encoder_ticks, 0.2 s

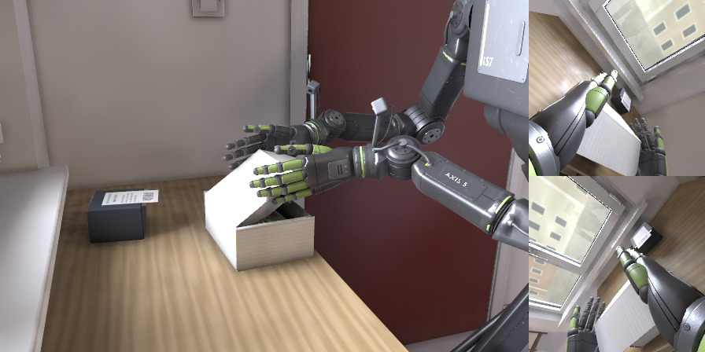R joints 4 31 -17 106 77 -21 53, 504 -115 187, 26 96 -1, 95 -26 -19, 29, tips 55 104 74, 27 143 97, 4 153 102, -18 146 97, -39 123 85. L joints 8 8 -48 108 -46 -45 151, 486 -54 187, 64 -77 -5, -75 -63 17, 30, tips 55 -104 74, 27 -144 97, 4 -153 102, -18 -145 98, -40 -123 85. Torso joints 445. Base. Camera 614 893 458, -9 -95 -31, -100 9 -1
2090,2404,1850,3251,2925,1806,2649,29,55,104,74,27,143,97,4,153,102,-18,146,97,-39,123,85,2137,2138,1506,3282,1524,1539,3765,30,55,-104,74,27,-144,97,4,-153,102,-18,-145,98,-40,-123,85,445,0,0,2048

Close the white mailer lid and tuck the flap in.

2095,2404,1841,3251,2936,1799,2641,29,56,104,75,27,144,97,4,153,102,-19,139,104,-38,120,88,2140,2139,1503,3274,1529,1554,3770,29,55,-104,74,27,-144,97,4,-153,102,-23,-140,101,-36,-120,89,445,0,0,2048
